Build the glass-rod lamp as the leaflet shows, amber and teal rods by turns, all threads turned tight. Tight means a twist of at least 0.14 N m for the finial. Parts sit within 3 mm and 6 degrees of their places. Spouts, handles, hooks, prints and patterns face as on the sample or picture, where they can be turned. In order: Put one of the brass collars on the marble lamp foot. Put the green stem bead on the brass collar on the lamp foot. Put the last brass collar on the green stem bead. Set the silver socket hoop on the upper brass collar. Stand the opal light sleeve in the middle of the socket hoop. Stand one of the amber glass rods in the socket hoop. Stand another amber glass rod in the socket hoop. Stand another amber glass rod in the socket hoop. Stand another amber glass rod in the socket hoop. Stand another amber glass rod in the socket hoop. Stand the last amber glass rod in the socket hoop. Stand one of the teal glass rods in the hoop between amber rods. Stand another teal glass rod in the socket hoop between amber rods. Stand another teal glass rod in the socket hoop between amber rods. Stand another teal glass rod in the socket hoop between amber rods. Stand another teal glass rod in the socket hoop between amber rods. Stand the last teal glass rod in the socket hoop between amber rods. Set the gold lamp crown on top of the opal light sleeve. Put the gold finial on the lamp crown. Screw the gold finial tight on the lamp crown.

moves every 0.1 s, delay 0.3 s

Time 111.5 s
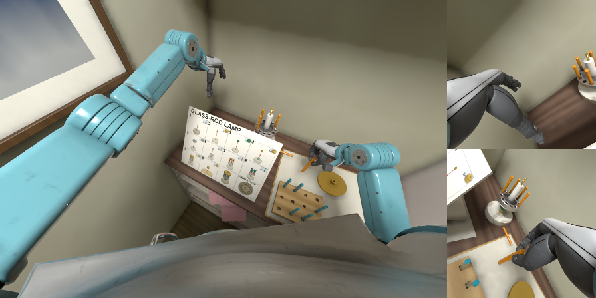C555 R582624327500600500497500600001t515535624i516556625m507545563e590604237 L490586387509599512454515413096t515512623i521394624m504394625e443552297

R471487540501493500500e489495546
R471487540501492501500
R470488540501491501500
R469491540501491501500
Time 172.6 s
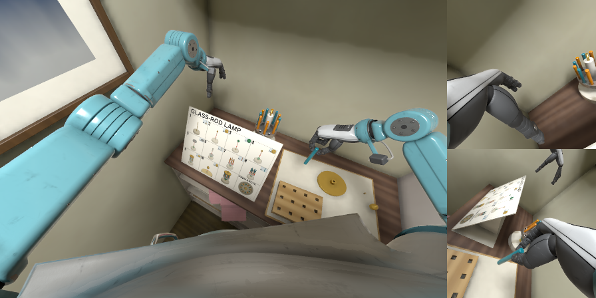C555 R578604327499600500427500568000t516537624i516558625m507545562e619578249 L490586387509599512454515413096t515512623i521394624m504394625e443552297

R462469529501485501500e476496556
R458471525501484501500
R454475521501483501500
R452478519501483500500
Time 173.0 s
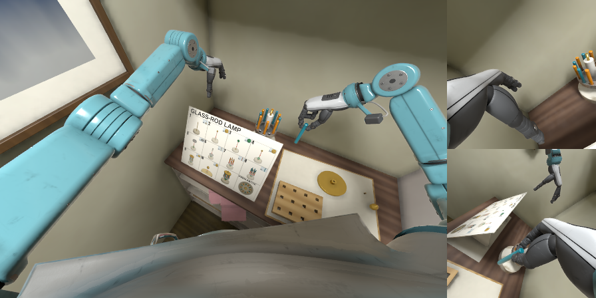C555 R565591341499600500414499551000t516537624i516558625m507545562e614573273 L490586387509599512454515413096t515512623i521394624m504394625e443552297

R451485519501482500500
R454492519501482501500
R464503520501485501500
R477513521501488501500
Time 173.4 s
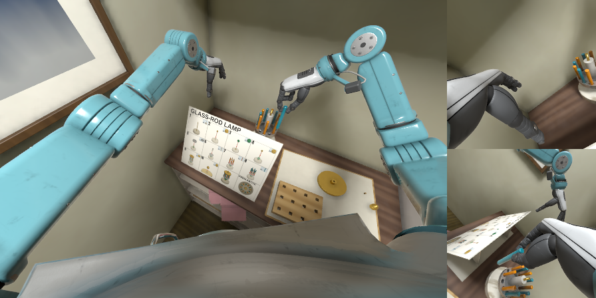C555 R544582350499600500404499526000t516537624i516558625m507545562e598570294 L490586387509599512454515413096t515512623i521394624m504394625e443552297

R491525524500490501500
R502535528500492501500
R512542529501494500500
R518544528501496500500
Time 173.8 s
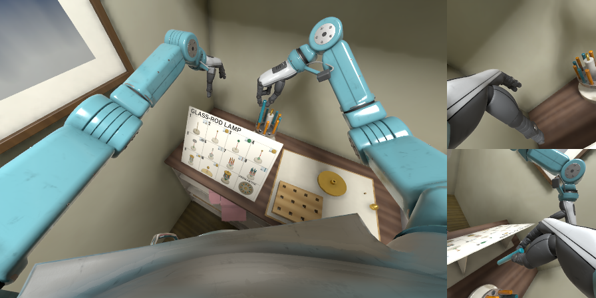C555 R533587359498600499400498507000t516537624i516558625m507545562e585568303 L490586387509599512454515413096t515512623i521394624m504394625e443552297

R520543525501498500500
R520541522
R515533514501500499500
R508523507
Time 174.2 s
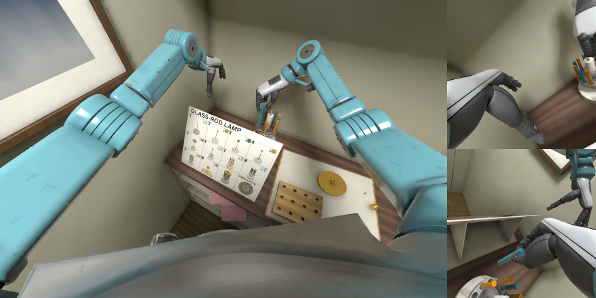C555 R540605371497600499400497499000t516537624i516558625m507545562e578565306 L490586387509599512454515413096t515512623i521394624m504394625e443552297

R504512503
hold
R500500501500500500500
hold
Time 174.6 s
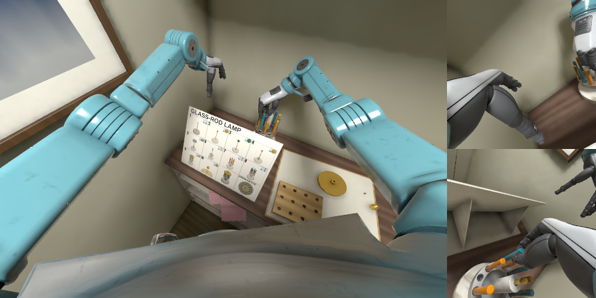C555 R544616375497600500400497499000t516537624i516558625m507545562e572562309 L490586387510599512454515413096t515512623i521394624m504394625e443552297

R500500500
hold
R501503500
R501505500500500501500
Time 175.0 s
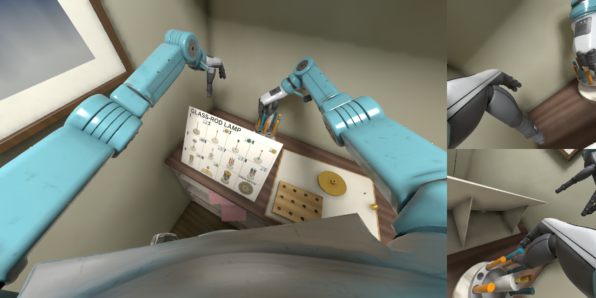C555 R544616375497600500400497499000t516537624i516558625m507545562e572561310 L490586387510599512454515413096t515512623i521394624m504394625e443552297

R501505500
R501506501
R501507501
R500507500
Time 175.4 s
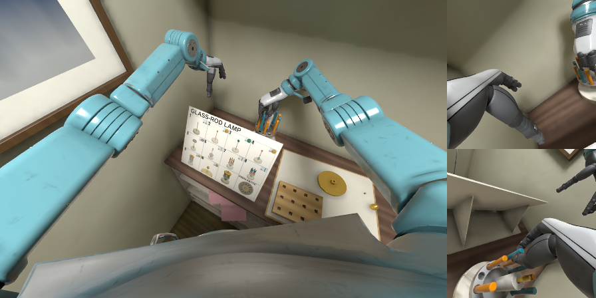C555 R544618375496600500400496499000t516537624i516558625m507545562e571561310 L490586387510599512454515413096t515512623i521394624m504394625e443552297

R500506500
R500506500
R500505500e488487505
R500504500e486484506
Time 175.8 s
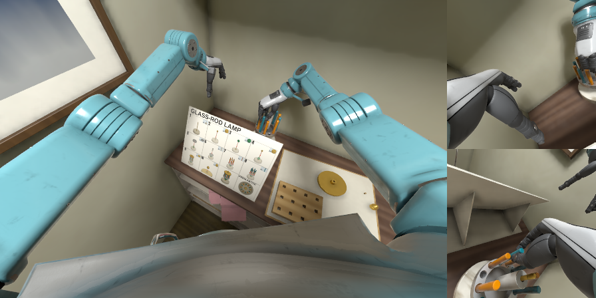C555 R544621375496600500400496499000t516537624i516558625m507545562e568559311 L490586387510599512454515413096t515512623i521394624m504394625e443552297

R499502499e489488505
Re495495502
R500500500
Rt503515494i502485494
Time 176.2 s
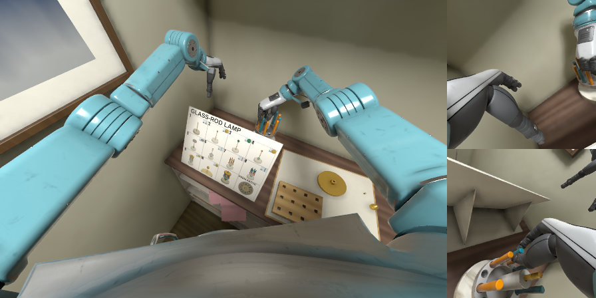C555 R545623375496600500400496499000t516537624i516558625m507545562e564554313 L490586387510599512454515413096t515512623i521394624m504394625e443552297

hold
R500500501500501500500t502509497i502491497
R500500501500502500500t499502500i500499500e516521494
R500500500500502500500t499499500i500501500e524530488
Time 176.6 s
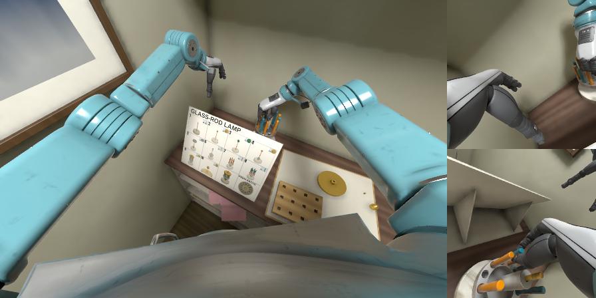C555 R544623375496600500400496499000t517537624i516558625m507545562e563554313 L490586387510599512454515413096t515512623i521394624m504394625e443552297

R502500499t499499500i500501500
Rt499498500i500502500
Rt500498500i500502500
Rt500497500i500503500
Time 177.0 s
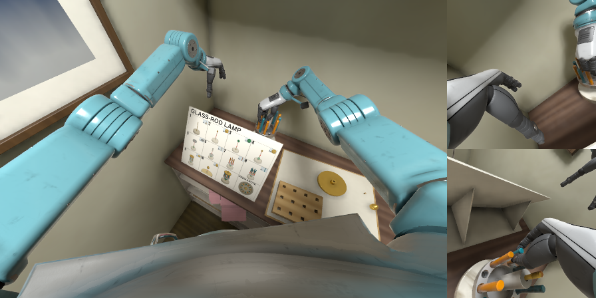C555 R544623375497600500400497501003t516535625i516560626m507545562e569562310 L490586387509599512454515413096t515512623i521394624m504394625e443552297

Ri500501500m500500502
Rm500499507
R500497500t499499500m500499505
R500489500m499499507
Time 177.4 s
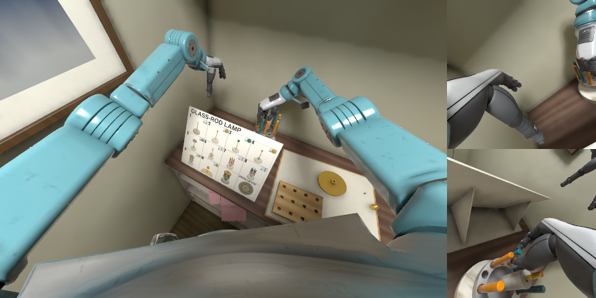C555 R544623375496600500400496501007t516532625i516562626m507545563e569562310 L490586387510599512454515413096t515512623i521394624m504394625e443552297

R502484498500501500500m499500505
R505485494m500500505
R511489486500502501500t500499500i499501500
R520493476500504501500m500500502
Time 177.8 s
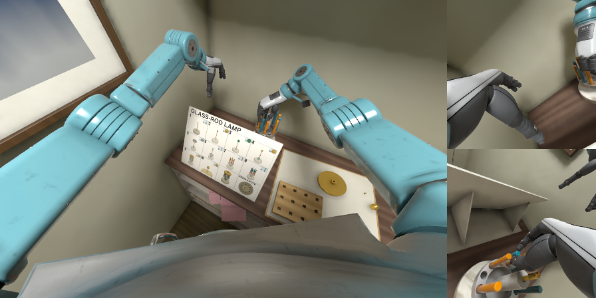C555 R545619375497600500400497502007t515531625i516562626m506543571e573563308 L490586387510599512454515413096t515512623i521394624m504394625e443552297

R527496467499506500500
R531497461500506500500
R533498459500506500500
R534498458500505500500
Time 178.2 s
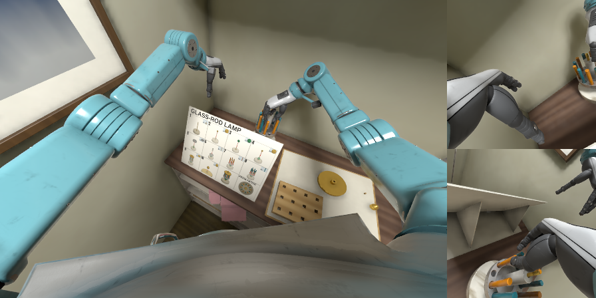C555 R553615365497600500400497508008t515530625i515563626m506543574e589573298 L490586387510599512454515413096t515512623i521394624m504394625e443552297

R534499458499505500500
R534499458499505500500
R534499458499505500500
R534499458500504500500
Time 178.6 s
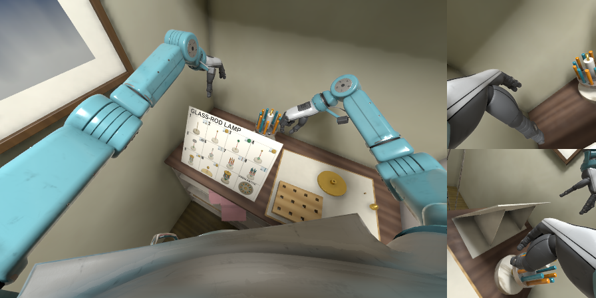C555 R568615347497600501401497517008t515530625i515563626m506543574e608578278 L490586387510599512454515413096t515512623i521394624m504394625e443552297

R532499458500503500500
R527500458499502500500
R520504458499503500500
R513511456499508500500
